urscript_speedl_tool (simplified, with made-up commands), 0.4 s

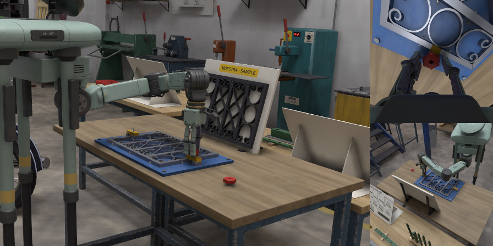R 51 451 1617, 0 100 0, 45 0 89, 49. Base. Camera 1359, 1 22 98, 100 -4 0

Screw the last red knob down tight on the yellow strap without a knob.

speedl(in_tool([-0.090, -0.051, -0.036, 0.00, 0.00, -0.65]), a=5)
rq_move(150)
set_base([0.000, 0.000, 0.000])
